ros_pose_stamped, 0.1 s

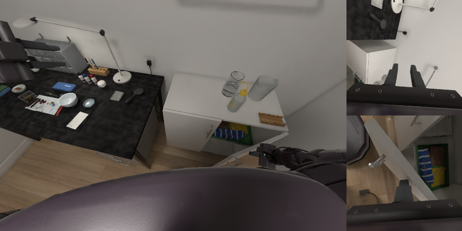R 243 -477 324, 35 8 -93, 88 -36 30, 0. L 470 281 817, 76 -38 -53, 57 0 82, 29. Base. Camera 122 -9 999, 54 -6 -84, -11 -99 0
right_pose: {position: {x: 0.2428, y: -0.4775, z: 0.3241}, orientation: {x: 0.807, y: 0.561, z: 0.169, w: 0.067}}
right_gripper: {position: 0.0000}
left_pose: {position: {x: 0.4704, y: 0.2813, z: 0.8173}, orientation: {x: 0.679, y: 0.552, z: 0.200, w: 0.440}}
left_gripper: {position: 0.0287}
base: {forward: 0.0000, left: 0.0000, turn_left: 0.000}

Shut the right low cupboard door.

right_pose: {position: {x: 0.2692, y: -0.4713, z: 0.3244}, orientation: {x: 0.806, y: 0.559, z: 0.173, w: 0.089}}
right_gripper: {position: 0.0039}
left_pose: {position: {x: 0.4703, y: 0.2813, z: 0.8173}, orientation: {x: 0.679, y: 0.552, z: 0.200, w: 0.441}}
base: {forward: 0.0001, left: 0.0000, turn_left: 0.000}
